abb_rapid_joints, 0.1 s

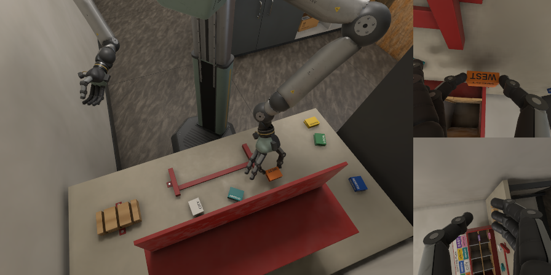R joints 35 64 -109 108 61 -9 -128, 499 -252 176, 93 33 -18, -16 -7 -98, 30, tips 0 -24 144, 23 23 146, 0 23 147, -23 23 147. L joints 49 83 -114 113 -3 -57 50, 332 537 51, 37 46 -81, -78 62 0, 51, tips 0 37 145, 23 -94 136, 0 -32 147, -23 -94 136. Torso joints 933. Base. Camera 764 523 858, -44 -30 -85, -52 85 -2
T_ROB_R: MoveAbsJ [35.1,63.7,-108.8,108.4,61.2,-9.1,-128.1], vmax, fine, tool0;
T_ROB_R: g_MoveTo 29.6;
T_ROB_R: Set_thumb [0.0,-24.3,144.4];
T_ROB_R: Set_index [23.0,22.8,146.3];
T_ROB_R: Set_middle [0.0,23.0,146.6];
T_ROB_R: Set_ring [-23.0,22.8,146.5];
T_ROB_L: MoveAbsJ [48.7,82.9,-113.8,112.9,-2.7,-56.9,50.2], vmax, fine, tool0;
T_ROB_L: g_MoveTo 51.2;
T_ROB_L: Set_thumb [0.0,36.7,145.0];
T_ROB_L: Set_index [23.0,-93.7,136.3];
T_ROB_L: Set_middle [0.0,-32.1,146.5];
T_ROB_L: Set_ring [-23.0,-93.7,136.3];
Set_torso [932.6];
Set_base [0.0,0.0,0.0];

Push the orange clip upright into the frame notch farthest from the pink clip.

T_ROB_R: MoveAbsJ [35.2,63.7,-108.8,108.3,61.0,-9.2,-128.0], vmax, fine, tool0;
T_ROB_R: g_MoveTo 30.1;
T_ROB_R: Set_thumb [0.0,-24.6,144.6];
T_ROB_R: Set_index [23.0,23.1,146.4];
T_ROB_R: Set_middle [0.0,23.7,146.8];
T_ROB_R: Set_ring [-23.0,22.5,146.4];
T_ROB_L: MoveAbsJ [52.5,82.1,-107.3,111.6,-18.6,-55.4,58.2], vmax, fine, tool0;
T_ROB_L: g_MoveTo 35.9;
T_ROB_L: Set_thumb [0.0,27.0,142.9];
T_ROB_L: Set_index [23.0,-86.7,140.3];
T_ROB_L: Set_middle [0.0,-18.4,143.5];
T_ROB_L: Set_ring [-23.0,-86.7,140.3];
